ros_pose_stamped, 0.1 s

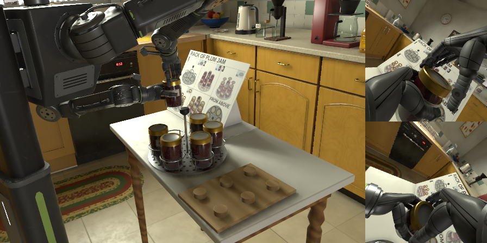R 463 -52 217, 1 -7 -100, 78 62 -4, 81, tips 13 -8 104, 18 86 105, 3 86 105, -10 86 102, -24 85 88. L 476 -67 175, 51 -84 -17, -86 -52 1, 54, tips 14 -3 104, 18 -69 105, 3 -70 105, -11 -73 102, -24 -76 91. Base. Camera -354 -848 532, 68 62 -39, 65 -75 -7
right_pose: {position: {x: 0.4635, y: -0.0517, z: 0.2170}, orientation: {x: 0.434, y: 0.900, z: -0.028, w: 0.018}}
right_gripper: {position: 0.0806}
right_thumb: {thumb_x: 0.0127, thumb_y: -0.0078, thumb_z: 0.1039}
right_index: {index_x: 0.0182, index_y: 0.0865, index_z: 0.1052}
right_middle: {middle_x: 0.0032, middle_y: 0.0864, middle_z: 0.1052}
right_ring: {ring_x: -0.0104, ring_y: 0.0864, ring_z: 0.1024}
right_little: {little_x: -0.0236, little_y: 0.0848, little_z: 0.0875}
left_pose: {position: {x: 0.4757, y: -0.0672, z: 0.1750}, orientation: {x: 0.666, y: -0.373, z: 0.561, w: 0.319}}
left_gripper: {position: 0.0538}
left_thumb: {thumb_x: 0.0141, thumb_y: -0.0034, thumb_z: 0.1041}
left_index: {index_x: 0.0178, index_y: -0.0694, index_z: 0.1049}
left_middle: {middle_x: 0.0031, middle_y: -0.0702, middle_z: 0.1054}
left_ring: {ring_x: -0.0112, ring_y: -0.0727, ring_z: 0.1022}
left_little: {little_x: -0.0238, little_y: -0.0763, little_z: 0.0912}
base: {forward: 0.0000, left: 0.0000, turn_left: 0.000}

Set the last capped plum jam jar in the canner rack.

right_pose: {position: {x: 0.4647, y: -0.0535, z: 0.2187}, orientation: {x: 0.200, y: 0.979, z: -0.016, w: 0.020}}
right_thumb: {thumb_x: 0.0128, thumb_y: -0.0082, thumb_z: 0.1040}
right_index: {index_x: 0.0182, index_y: 0.0864, index_z: 0.1052}
right_middle: {middle_x: 0.0032, middle_y: 0.0868, middle_z: 0.1051}
right_ring: {ring_x: -0.0104, ring_y: 0.0860, ring_z: 0.1023}
right_little: {little_x: -0.0238, little_y: 0.0857, little_z: 0.0875}
left_pose: {position: {x: 0.4728, y: -0.0676, z: 0.1755}, orientation: {x: 0.630, y: -0.432, z: 0.529, w: 0.369}}
left_gripper: {position: 0.0391}
left_thumb: {thumb_x: 0.0151, thumb_y: -0.0475, thumb_z: 0.0951}
left_index: {index_x: 0.0175, index_y: -0.0435, index_z: 0.0999}
left_middle: {middle_x: 0.0033, middle_y: -0.0560, middle_z: 0.1021}
left_ring: {ring_x: -0.0114, ring_y: -0.0650, ring_z: 0.1012}
left_little: {little_x: -0.0232, little_y: -0.0755, little_z: 0.0913}
base: {forward: 0.0000, left: 0.0001, turn_left: 0.000}
